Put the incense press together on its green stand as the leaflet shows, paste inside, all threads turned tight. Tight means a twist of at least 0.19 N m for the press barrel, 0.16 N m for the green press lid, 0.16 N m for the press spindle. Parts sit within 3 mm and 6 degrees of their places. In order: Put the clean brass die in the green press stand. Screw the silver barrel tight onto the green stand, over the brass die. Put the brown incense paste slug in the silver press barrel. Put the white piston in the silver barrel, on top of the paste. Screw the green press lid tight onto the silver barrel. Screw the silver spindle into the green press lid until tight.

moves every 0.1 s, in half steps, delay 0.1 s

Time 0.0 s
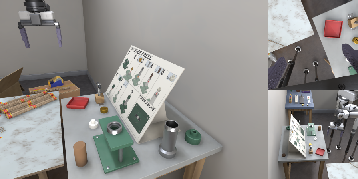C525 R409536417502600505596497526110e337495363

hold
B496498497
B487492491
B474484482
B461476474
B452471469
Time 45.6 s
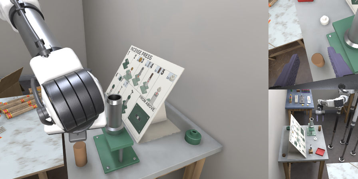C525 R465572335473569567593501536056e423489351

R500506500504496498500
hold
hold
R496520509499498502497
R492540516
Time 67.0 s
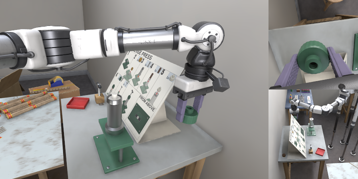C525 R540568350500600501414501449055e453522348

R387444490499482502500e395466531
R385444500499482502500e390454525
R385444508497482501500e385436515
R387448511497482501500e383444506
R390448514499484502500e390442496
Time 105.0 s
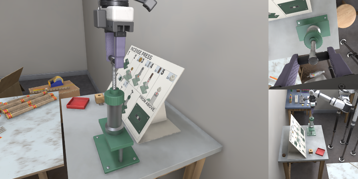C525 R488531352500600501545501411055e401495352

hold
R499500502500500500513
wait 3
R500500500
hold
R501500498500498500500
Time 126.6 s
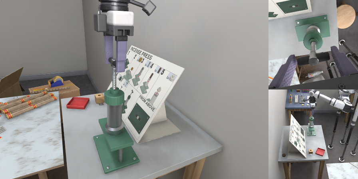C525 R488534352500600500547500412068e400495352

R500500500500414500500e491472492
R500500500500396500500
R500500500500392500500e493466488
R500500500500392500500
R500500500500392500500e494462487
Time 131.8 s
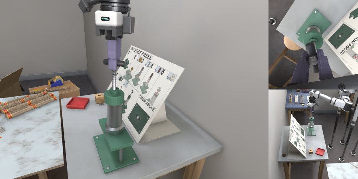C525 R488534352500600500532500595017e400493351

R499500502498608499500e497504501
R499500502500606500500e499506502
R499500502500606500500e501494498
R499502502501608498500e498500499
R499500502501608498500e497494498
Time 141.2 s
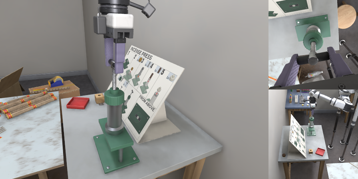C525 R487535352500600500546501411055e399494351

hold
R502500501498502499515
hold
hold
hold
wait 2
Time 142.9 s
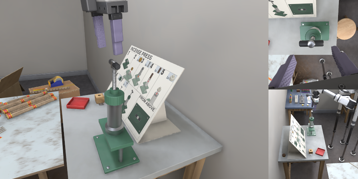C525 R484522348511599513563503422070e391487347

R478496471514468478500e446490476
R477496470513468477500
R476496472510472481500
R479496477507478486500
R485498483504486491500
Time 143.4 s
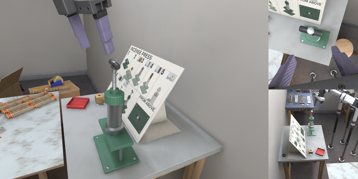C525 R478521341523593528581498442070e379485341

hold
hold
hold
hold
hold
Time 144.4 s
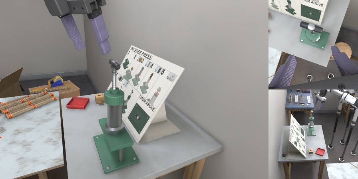C525 R477521340524593529583497444070e377485341

hold
hold
hold
hold
hold
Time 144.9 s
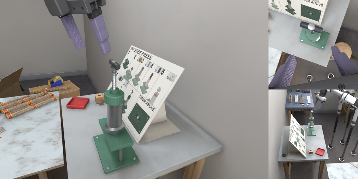C525 R477521340524593529583497444070e377485341

done
